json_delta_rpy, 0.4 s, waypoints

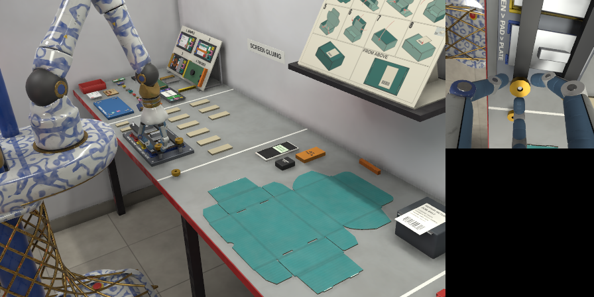R 370 27 64, 1 0 -100, 93 -37 1, 37, tips 0 -26 146, 23 13 146, -23 13 147. Base. Camera -121 -1381 808, 41 78 -47, 86 -50 -7

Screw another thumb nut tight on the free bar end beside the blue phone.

{"arm": {"position": {"x": 0.2, "y": -0.2, "z": 0.0}, "rotation": {"roll": -0.6, "pitch": -0.1, "yaw": 50.7}, "grip": 0.25, "thumb": {"thumb_x": 0.0, "thumb_y": -0.5, "thumb_z": 0.0}, "index": {"index_x": -0.7, "index_y": -0.7, "index_z": -0.1}, "middle": {"middle_x": -0.1, "middle_y": 0.1, "middle_z": -0.1}}}
